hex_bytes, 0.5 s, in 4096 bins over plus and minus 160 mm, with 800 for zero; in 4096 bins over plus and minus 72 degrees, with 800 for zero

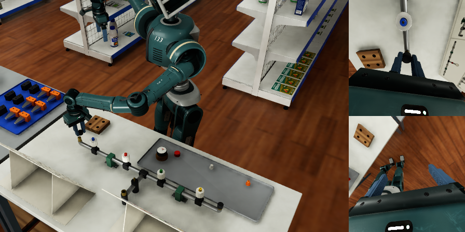R -382 901 1747, 0 100 0, -44 0 90, 110. L -438 1154 1244, 1 100 1, -74 1 -67, 24. Base. Camera 2127, 1 65 76, 100 -1 0

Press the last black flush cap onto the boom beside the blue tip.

8008008008008008000007E2821882800800800E22800800800
